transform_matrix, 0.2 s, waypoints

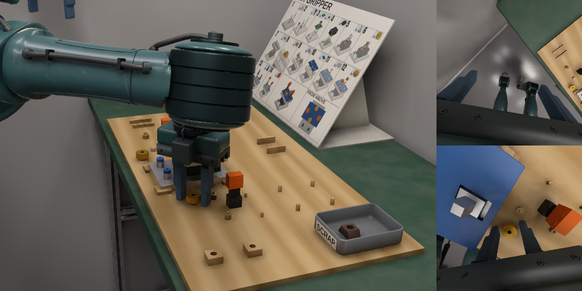R 334 -342 25, 1 1 -100, 17 -99 0, 36. L 489 169 255, 0 0 -100, 0 -100 0, 110. Base. Camera -336 -853 484, 75 52 -40, 57 -82 1
right matrix: 0.985 0.169 0.009 0.334 0.169 -0.986 0.006 -0.342 0.009 -0.005 -1.000 0.025; gripper: 0.036
left matrix: 1.000 0.002 0.000 0.489 0.002 -1.000 0.000 0.169 0.000 0.000 -1.000 0.255; gripper: 0.110
base: 0.000 0.000 0.000

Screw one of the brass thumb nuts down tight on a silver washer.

right matrix: 0.986 0.169 0.006 0.334 0.169 -0.986 -0.004 -0.342 0.005 0.005 -1.000 0.025; gripper: 0.017
